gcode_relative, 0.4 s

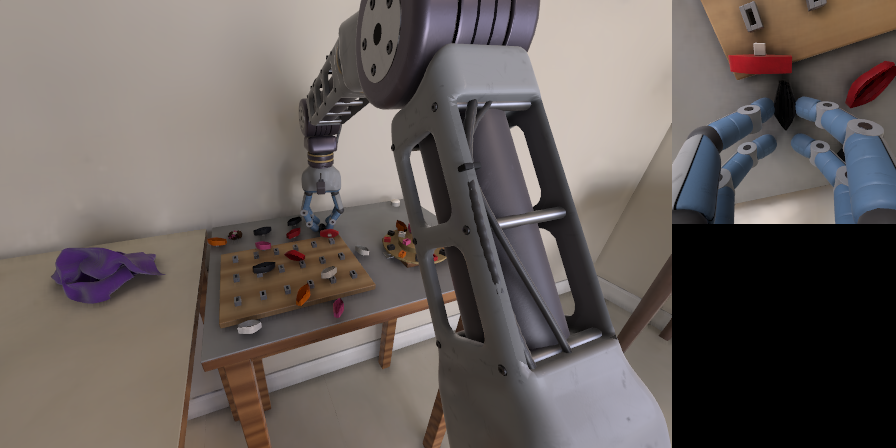R 920 -9 23, 1 -1 -100, 26 96 0, 16, tips 19 -14 148, 18 17 148, -18 14 147, -18 -15 147. Base. Head -19 28. Camera 327 160 344, 83 -29 -47, -33 -94 0

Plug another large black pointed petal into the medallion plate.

G91 G1 X-13.5 Y-21.3 Z33.9 A0.0 B0.0 C7.3 S0.0
M100 (thumb) 0.0 14.0 -7.6
M100 (index) 0.0 -19.8 -9.4
M100 (middle) 0.0 -18.5 -9.8
M100 (ring) 0.0 18.2 -9.5
